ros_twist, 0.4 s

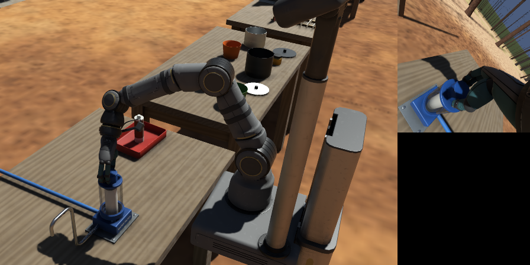R 449 168 198, 0 0 -100, -18 98 0, 35, tips 11 15 104, 19 64 105, 3 63 105. Base. Camera -116 993 1003, 28 -79 -55, -92 -38 7

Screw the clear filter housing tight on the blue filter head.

twist: {linear: {x: -0.001, y: -0.001, z: -0.002}, angular: {x: -0.02, y: 0.01, z: -1.92}}
gripper: {position: 0.021}
thumb: {thumb_x: -0.001, thumb_y: -0.024, thumb_z: 0.017}
index: {index_x: -0.001, index_y: 0.020, index_z: 0.009}
middle: {middle_x: 0.000, middle_y: 0.013, middle_z: 0.005}
cmd_vel: {linear: {x: 0.000, y: 0.000}, angular: {z: 0.000}}
